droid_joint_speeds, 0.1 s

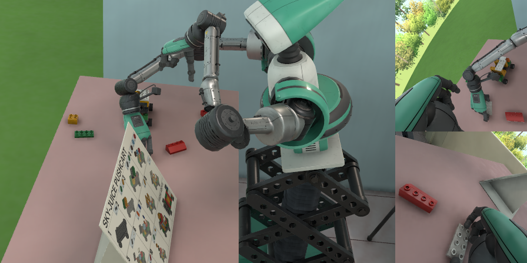R joints 97 17 -95 68 122 -70 -79, 525 39 2, 0 -1 -100, -52 85 -1, 37, tips 16 11 111, 15 83 110, 7 44 74, -10 40 66, -21 39 60. L joints 121 46 -65 123 89 -93 54, 431 61 326, 1 1 -100, -91 42 0, 61, tips 15 5 124, 15 -98 125, 6 -44 74, -10 -40 66, -22 -39 59. Torso joints 140. Base. Camera 350 1708 1251, 0 -82 -57, -100 -6 8

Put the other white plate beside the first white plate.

[-0.01, -0.02, 0.00, -0.05, 0.01, -0.01, -0.02, 0.76, -0.006, 0.006, 0.013, 0.001, -0.023, -0.001, 0.000, 0.000, -0.016, 0.000, 0.000, -0.014, 0.003, -0.002, -0.017, -0.01, 0.00, -0.01, -0.01, -0.01, 0.01, -0.02, 0.36, 0.000, 0.000, 0.000, 0.000, 0.000, 0.000, 0.000, 0.000, 0.000, 0.000, 0.000, 0.000, 0.000, 0.000, 0.000, 0.001, 0.000, 0.000, 0.00]
